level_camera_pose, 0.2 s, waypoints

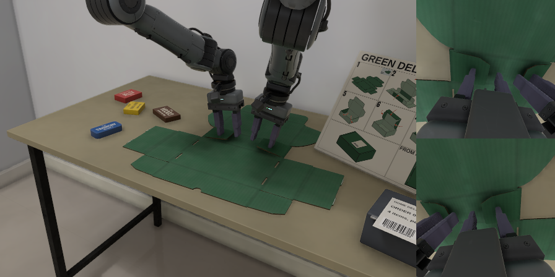R 166 493 976, -15 99 8, 87 17 -47, 45. L 72 495 1027, 15 99 -8, 87 -17 -47, 45. Base. Camera 522, 1 45 89, 100 -2 0
R542623494485599508587517453045 L518624507515599492587483453045 B500500500

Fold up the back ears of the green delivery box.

R542621494485599508587517453045 L518621507515599492587483453045
